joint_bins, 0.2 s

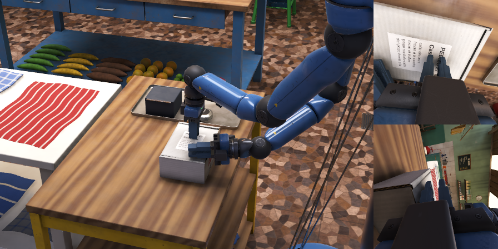R joints -47 1 71 -113 -34 29, 521 85 108, 96 26 -6, 6 1 100, 15. L joints -28 29 68 -1 -96 29, 548 -32 97, 2 0 -100, 2 -100 0, 13. Torso joints 736. Base. Camera 64 1581 1184, 26 -81 -53, -96 -30 -1

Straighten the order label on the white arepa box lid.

127 128 129 129 128 127 41 131 125 141 128 118 125 35 128 128 128 128
